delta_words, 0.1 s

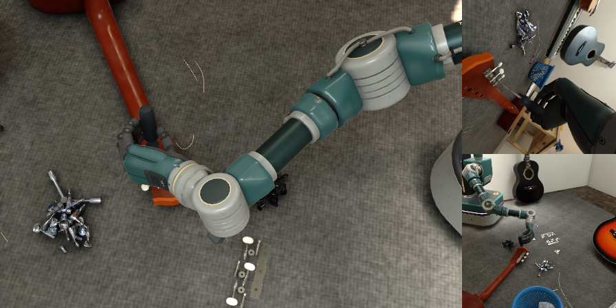R -71 824 462, -10 32 94, -97 18 -16, 20, tips 15 29 125, 21 64 125, 4 63 126, -13 61 122, -27 60 109. Camera 1004, 7 88 46, 100 -8 0

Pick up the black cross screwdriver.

R down 2 near 2 cw 7 tipright 1 close 15t500521493i499489496m500493497r500497499l500501500
